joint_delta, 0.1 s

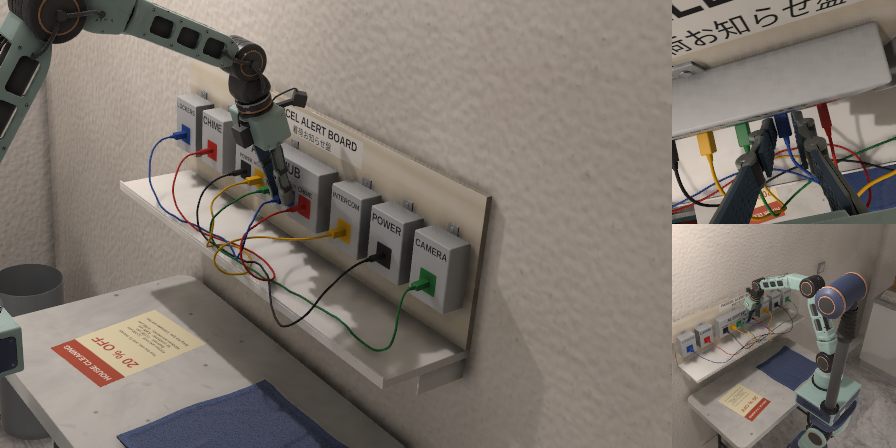R joints 10 23 9 92 -3 45 -1, 631 -24 128, 35 1 -94, 0 -100 -2, 22. Torso joints 409. Base. Camera -378 -1409 835, 58 70 -41, 79 -61 7

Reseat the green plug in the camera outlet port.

R502481501499504520498500 B500500500
